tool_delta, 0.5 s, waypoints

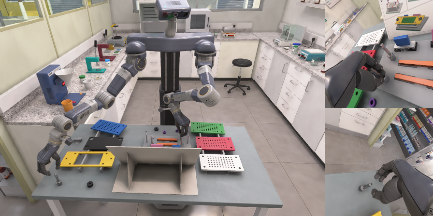R -541 753 669, 0 100 0, -67 0 -74, 26, tips 15 27 124, 24 67 125, 6 68 125, -10 41 66, -21 39 60. L 106 797 981, 5 99 -14, -61 14 78, 0, tips 13 -39 123, 25 -53 126, 6 -52 123, -10 -43 56, -22 -42 51. Base. Camera 854, -1 52 85, 100 2 0

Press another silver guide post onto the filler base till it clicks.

R501501501500500500500t500500500i499500499r500500500l500500500 L500501515498499500500t503492498i498506497m500502500r500500500l501501501
